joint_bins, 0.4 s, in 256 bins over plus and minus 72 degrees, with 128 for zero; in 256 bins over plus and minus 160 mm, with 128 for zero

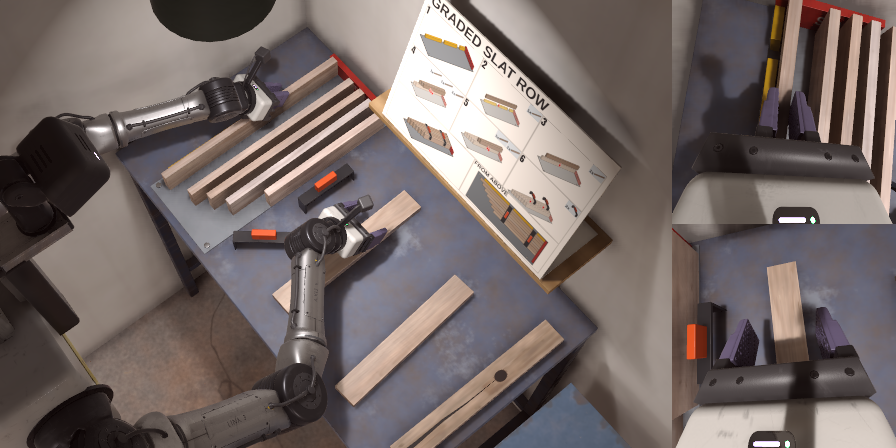R joints 46 7 -69 63 -4 -52 -110, 670 -12 81, 79 3 -61, 4 -100 0, 72. L joints 38 29 -40 60 24 -34 -153, 712 344 79, 76 1 -65, 1 -100 0, 16. Torso joints 506. Camera 171 -643 1800, 24 35 -91, 79 -61 -3

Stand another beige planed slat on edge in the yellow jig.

128 128 128 128 128 128 128 194 134 128 119 118 133 135 129 20 127
